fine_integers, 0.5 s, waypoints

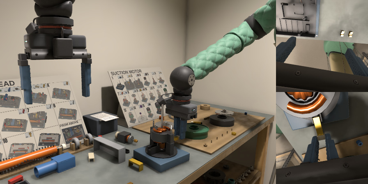R 530 -59 889, 0 0 -100, 100 1 0, 16. L 456 407 1107, 0 0 -100, 0 -100 0, 110. Base. Camera -29 580 1204, 77 -61 -18, -62 -79 1
53034,-5920,88918,22126,22283,46,1590,45640,40693,110661,-31415,1,27,11000,0,0,0

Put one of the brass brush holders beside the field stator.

52984,-5428,88421,22124,22269,56,26,45644,40709,110653,-31403,0,27,11000,-2,-5,0
